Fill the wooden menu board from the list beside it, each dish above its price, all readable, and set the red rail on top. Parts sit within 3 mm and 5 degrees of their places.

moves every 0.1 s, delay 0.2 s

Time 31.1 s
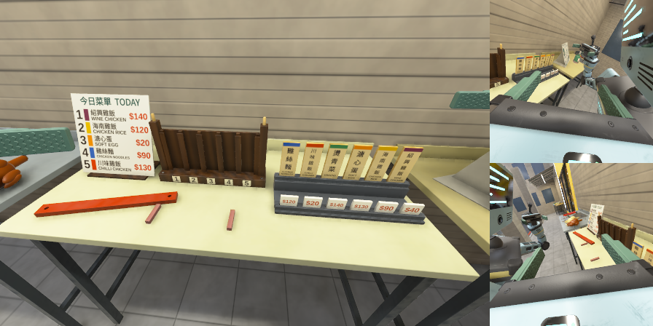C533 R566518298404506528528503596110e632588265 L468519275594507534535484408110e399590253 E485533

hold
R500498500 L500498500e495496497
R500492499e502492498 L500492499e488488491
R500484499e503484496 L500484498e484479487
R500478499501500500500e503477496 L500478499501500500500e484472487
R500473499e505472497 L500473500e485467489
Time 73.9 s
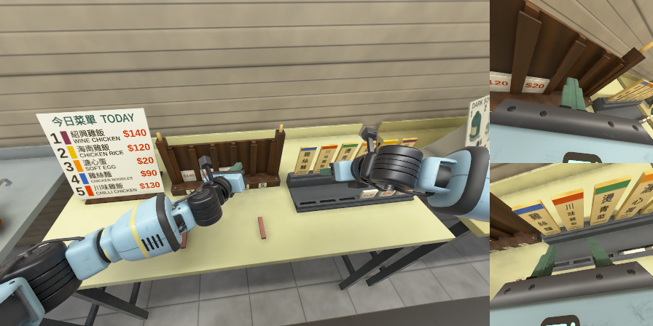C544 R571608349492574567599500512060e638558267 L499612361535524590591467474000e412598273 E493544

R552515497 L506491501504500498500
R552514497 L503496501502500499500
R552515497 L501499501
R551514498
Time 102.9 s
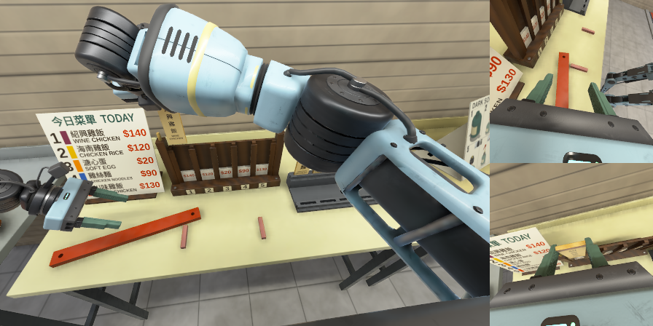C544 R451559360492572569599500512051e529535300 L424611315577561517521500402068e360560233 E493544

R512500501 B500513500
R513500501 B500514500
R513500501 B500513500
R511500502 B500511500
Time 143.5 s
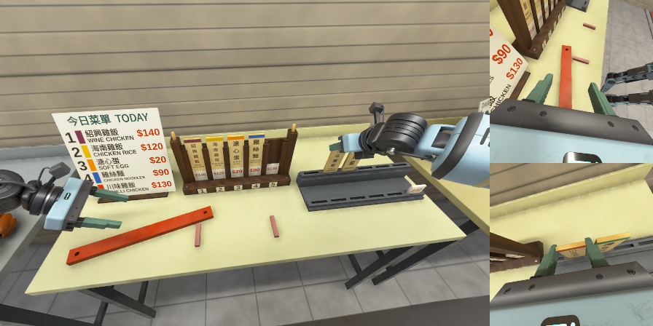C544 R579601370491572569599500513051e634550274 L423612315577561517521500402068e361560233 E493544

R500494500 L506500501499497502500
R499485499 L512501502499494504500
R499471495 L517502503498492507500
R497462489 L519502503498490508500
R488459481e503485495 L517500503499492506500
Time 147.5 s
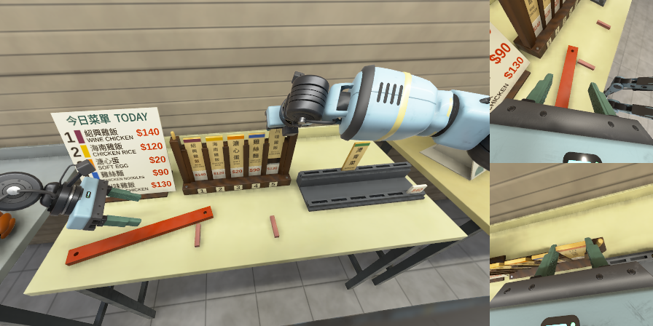C544 R526585373492572569599500512051e601542302 L433612316566570526536500407068e361559235 E493544

R500509500500500500510
R500505500500500500505
R500502500
hold
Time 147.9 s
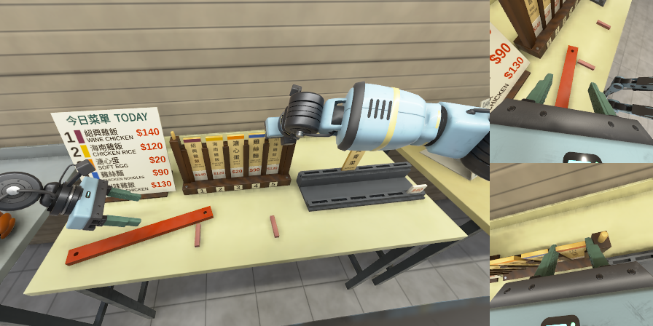C544 R526591373491572569599500513058e601545302 L433612316566570526536500407068e361559235 E493544

hold
hold
hold
hold
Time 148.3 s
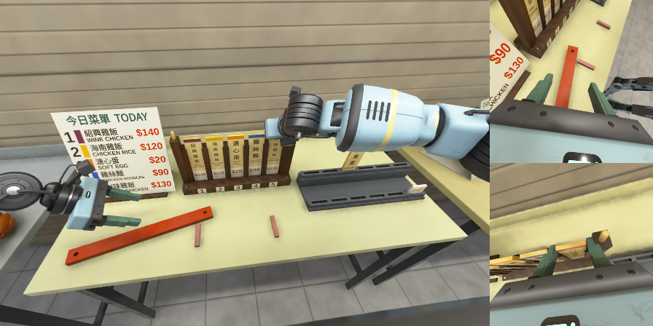C544 R526592373492572569599500512056e601545302 L433612316566570526536500407068e361559235 E493544

hold
hold
hold
hold
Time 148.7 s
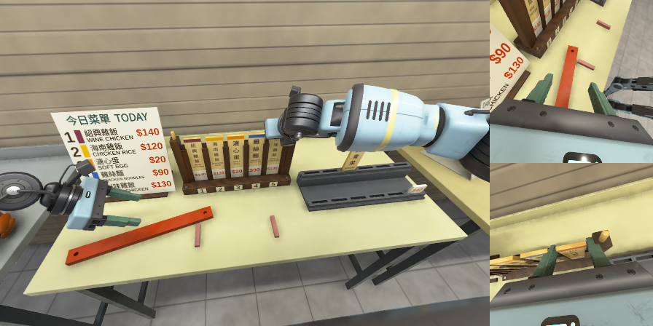C544 R526591373492572569599500512056e601545302 L433612316566570526536500407068e361559235 E493544

hold
hold
hold
hold
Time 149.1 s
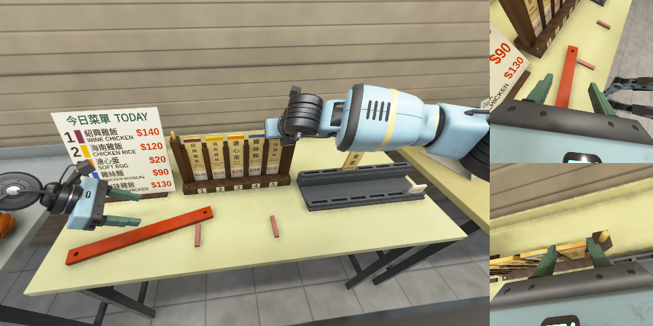C544 R526591373492572569599500512056e601545302 L433612316566570526536500407068e361559235 E493544

hold
R501497495 L499505500
R502493488 L497512499
R503485478 L495523499
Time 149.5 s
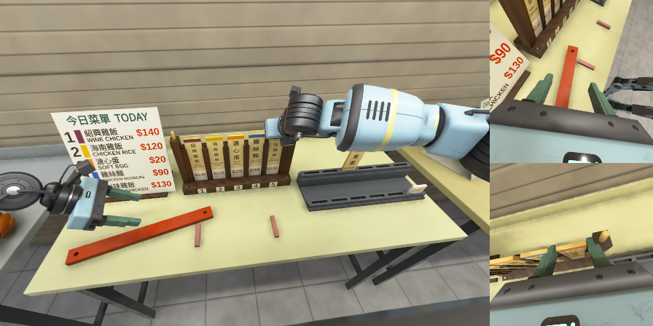C544 R526591373492572569599500512056e601545302 L433612316566570526536500407068e361559235 E493544

R506480470 L493532499500500501500
R518480469e525489485 L492538499500501501500
R533485473e533490478 L492540499
R545490481e540495471 L495534499
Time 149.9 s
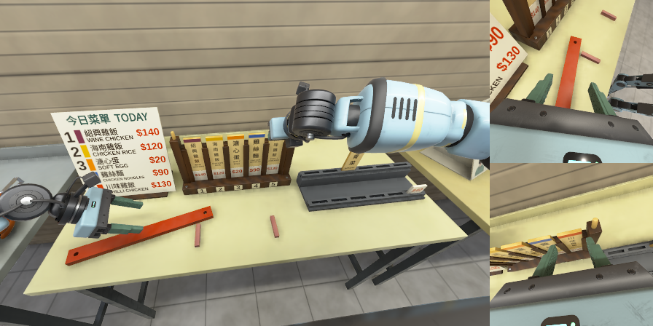C544 R528585363491572569599500513056e606543299 L430623316566571526536500407068e361561235 E493544

R551495488e541501467 L497526500
R553497491e540502463 L499521500
R553498491 L499519500
R552497491 L499512500
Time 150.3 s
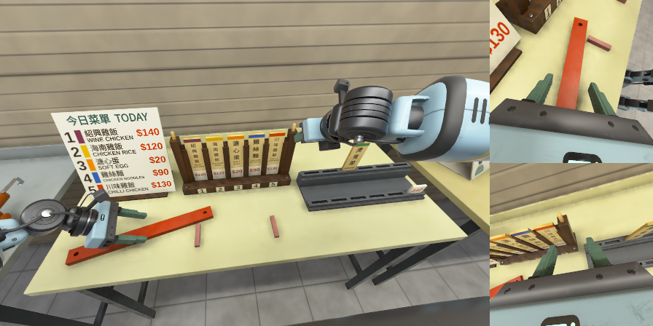C544 R548581355492572569599500512056e621541288 L428636316566571525535500406068e363566237 E493544

R552499492 L500508499500500500460
R551498492 L500503500
R548497493
R539498494
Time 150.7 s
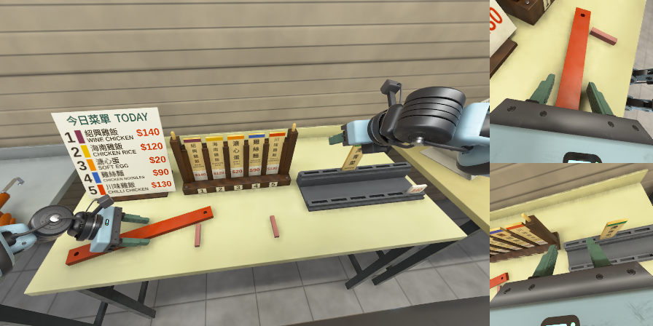C544 R570580352492572569599500513056e636543270 L428641316566571525535500406055e364569238 E493544

R528499495
R517499497
R510499499
R504500500
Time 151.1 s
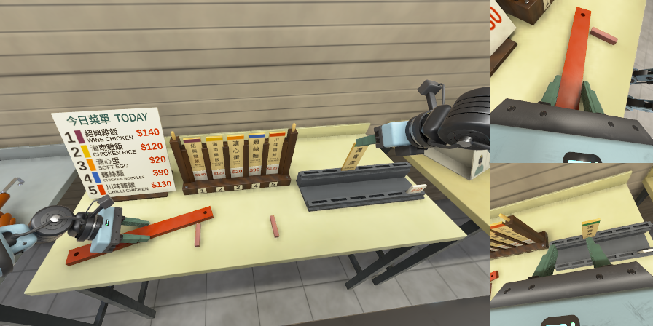C544 R585579350491572569599500513056e644546256 L428641316566571525535500406039e364569238 E493544

hold
hold
L500494500
L500485500
R500499500501500500500 L502471501
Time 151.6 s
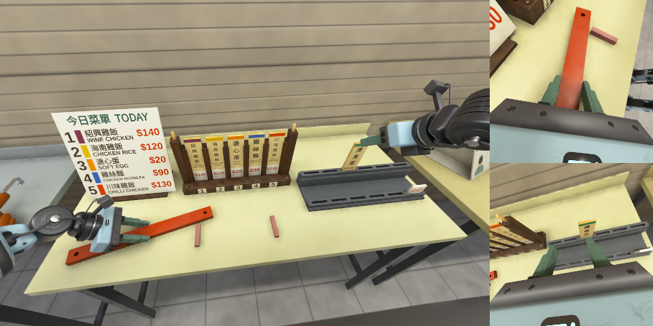C544 R587579349492572569599500513056e644546254 L428641316566571525535500406039e364569238 E493544

L507460503
L518457507500502500500
L530458511500504500500e504488518
L538462515500504500500e508490527
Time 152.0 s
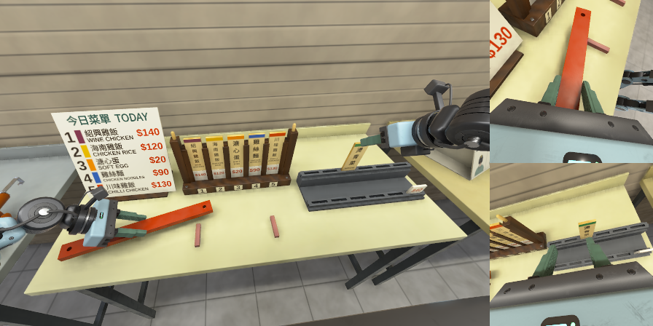C544 R587579349492571569599499513056e644546254 L429631316566571525536500407039e362565236 E493544

L541465517500504499500e511493531
L542468515499504499500
L542467516500504499500
R500500500 L542467517501504500500
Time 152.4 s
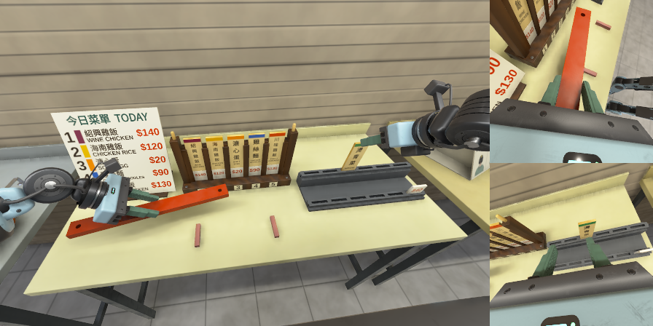C544 R587579349492572569599499513056e644546254 L444614322567571521530500405039e365561246 E493544

L542468517500504500500
L542466517500504500500
L542467516500504499500e527485533
L542467516501504499500
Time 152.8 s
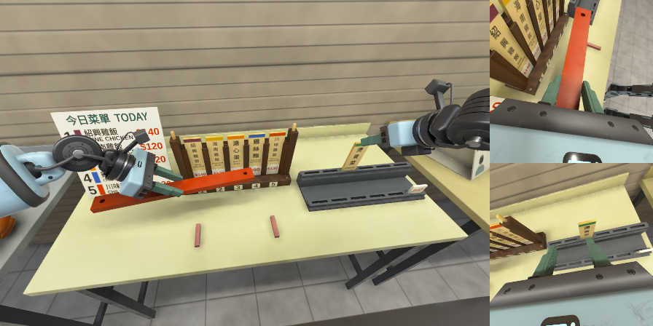C544 R587579349492571569599499513056e644546254 L462600329568571517525500403039e374558261 E493544

L542467516500504500500
L541468516500504500500
L541467518500504500500
L536472522500504500500
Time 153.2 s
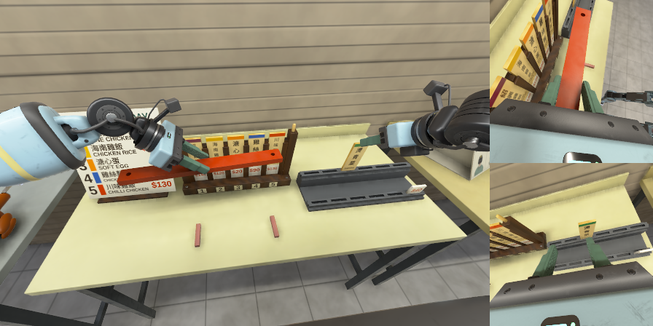C544 R587579350492572569599499513056e644546254 L480587336569571513518500402039e386552275 E493544

L530478526501504499500
L520485530501502499500
L511493532
L504499530
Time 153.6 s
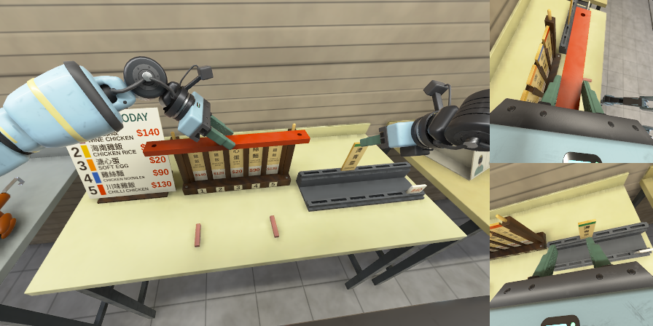C544 R587579350492571569599499512056e644546254 L495575345570571508512500401039e403547287 E493544

L500502527
L498502519
L499501510
L499501504
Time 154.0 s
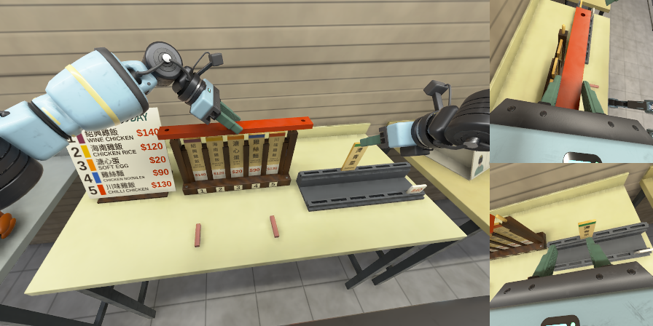C544 R587579350492571569599499512056e644546254 L498573358570571508511500401039e415547292 E493544

hold
L500500500
hold
hold
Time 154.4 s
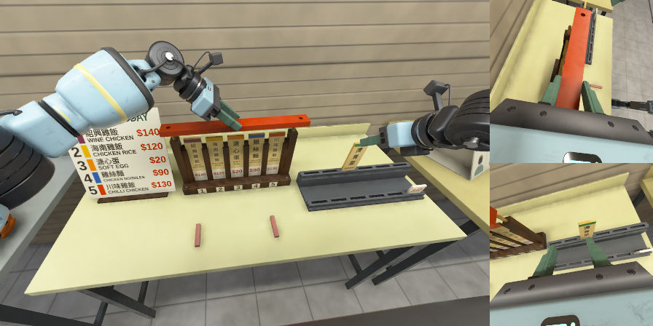C544 R587579350492571569599499513056e644546254 L498574361570571509512500401039e418547292 E493544

L499501506
L497502512499500500500
L496504515499500501500
L497505514
L498506510
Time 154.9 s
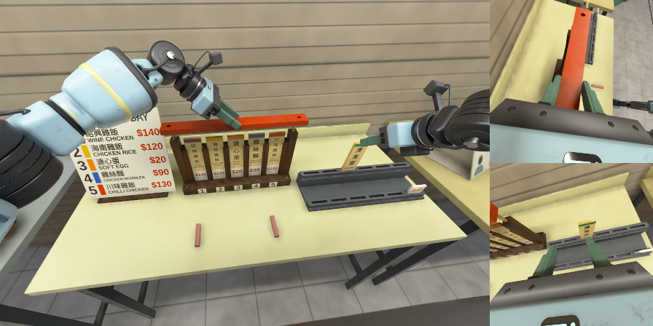C544 R587579350492571569599499513056e644546254 L497575364570571508512499401039e420547293 E493544

L499506505500500500500
L499504501
hold
hold
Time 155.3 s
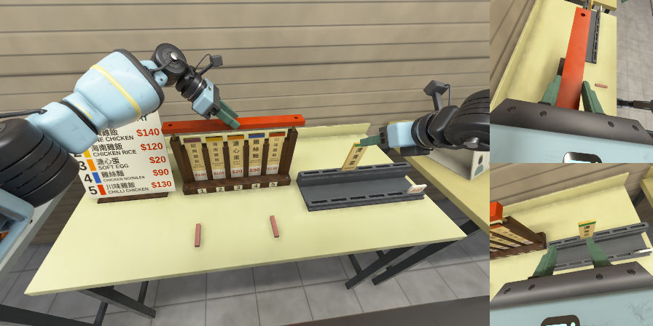C544 R587579350492571569599499513056e644546254 L497577368570571508511499401039e426547294 E493544

L500499500
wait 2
L500501500
L500503500
L500505500
L500505500
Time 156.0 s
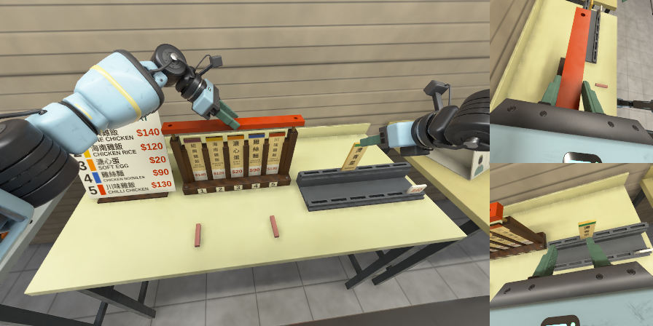C544 R587579350492571569599499513056e644546254 L496577368570571508511500401039e426547294 E493544

L500505500
L500505500
L500505500
L500506500
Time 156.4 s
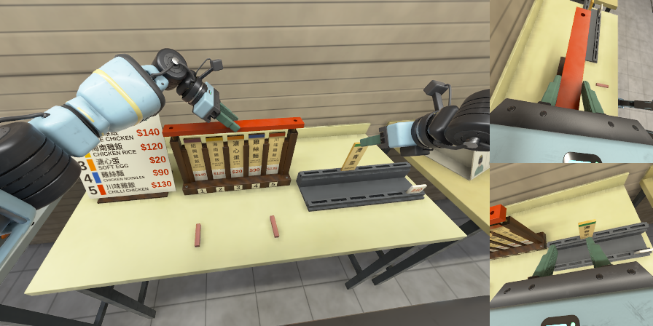C544 R587579350492571569599499513056e644546254 L497580368570571508511500401039e426549294 E493544

L500506499
L500506499
L500505500
L500505500
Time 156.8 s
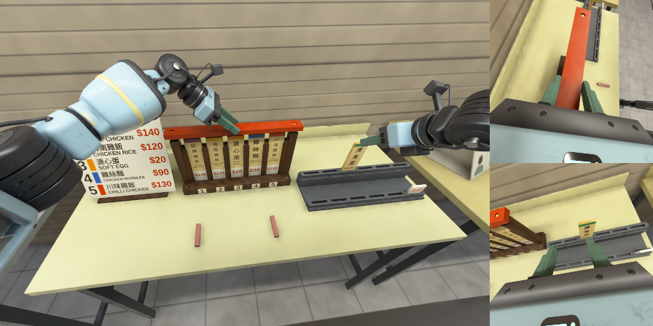C544 R587579350492571569599499513056e644546254 L496582368570571508511500401039e425550294 E493544

L500505500
L500505500
L500503500
hold
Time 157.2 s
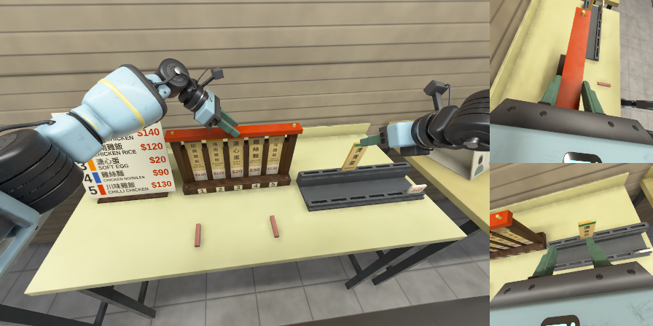C544 R587579350492571569599499513056e644546254 L496585368570571508511500401039e425551294 E493544

L500502500
hold
R500500500
L500500500500500500500
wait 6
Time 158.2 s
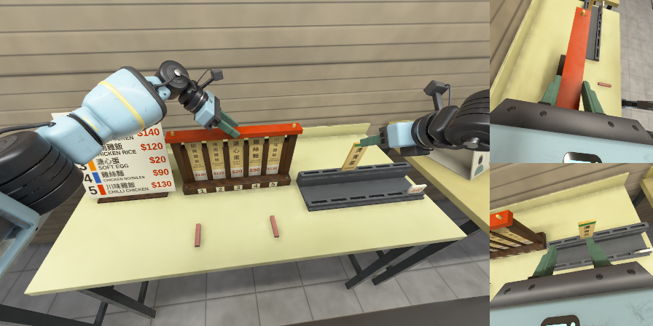C544 R587579350492571569599499513056e644546254 L497585368570571508511500401039e425552294 E493544

hold
L500500500500500500523
L500501500
hold
L500501500
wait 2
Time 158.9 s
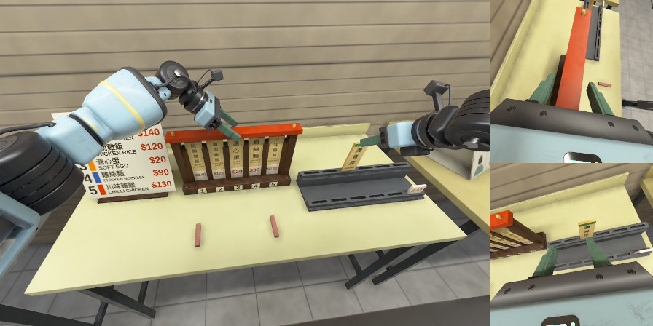C544 R587579350492571569599499513056e644546254 L497585368570571508511500401062e425552294 E493544

L499499500
L497495500
L495488499
L489478498
L483470495
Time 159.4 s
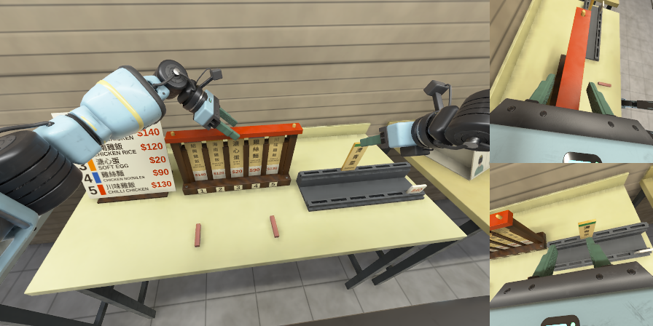C544 R587579350492571569599499513056e644546254 L496584368570571508511500401062e424552294 E493544

L478473486500497500500
L475481477500494499500
L471488470500491498500
L470491465500490497500
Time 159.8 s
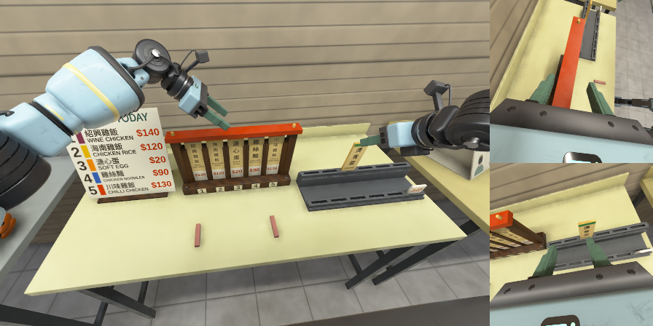C544 R587579350492571569599500513056e644546254 L488573364570571510514500401062e416547292 E493544

L470494461501490497500
L470495459501490497500
L470494460500490497500
L471494462500490497500
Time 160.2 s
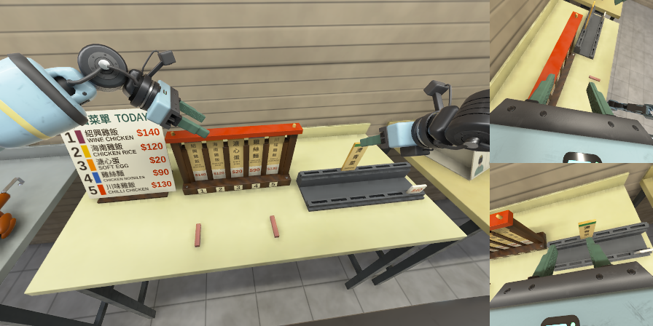C544 R587579350492571569599499513056e644546254 L475570349570568522529501404062e392547280 E493544

L475495468501491498500e468495463
L481497476500494499500
L488498484500496499500
L494499491500498499500
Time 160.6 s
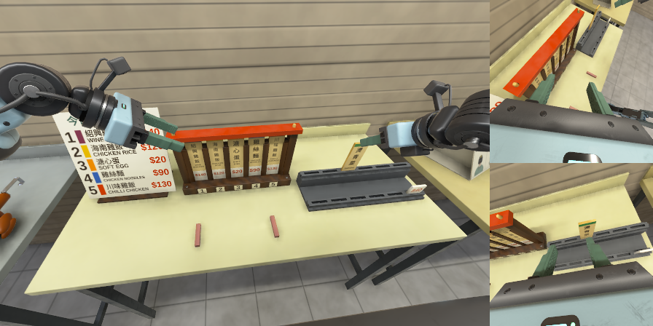C544 R587579350492571570599499513056e645546254 L464567334568565533543500410062e374546263 E493544

L497500496
hold
hold
hold
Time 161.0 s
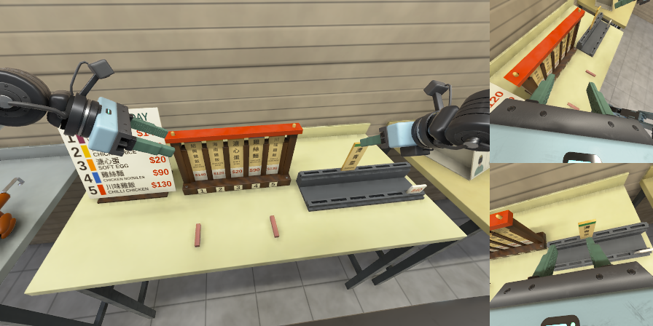C544 R587579350492571569599499513056e644546254 L461567330568564535546500411062e370546257 E493544

hold
hold
hold
hold
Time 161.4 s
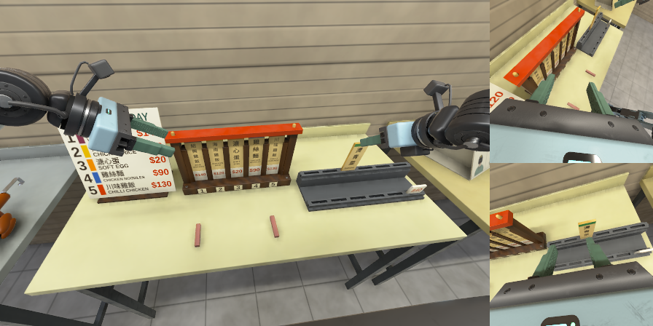C544 R587579350492571569599499513056e644546254 L461567330568565534545500411062e370546257 E493544

hold
hold
hold
hold
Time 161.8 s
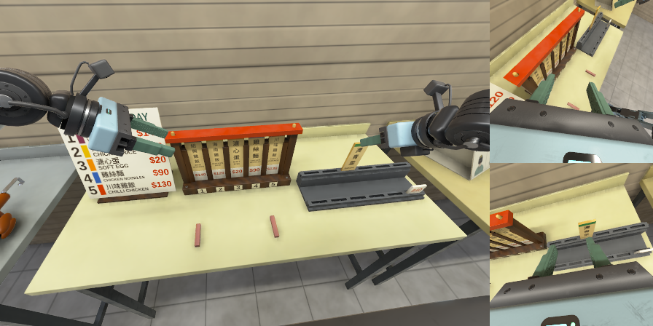C544 R587579350492571569599499513056e644546254 L461567330568565534545500411062e370546257 E493544

done
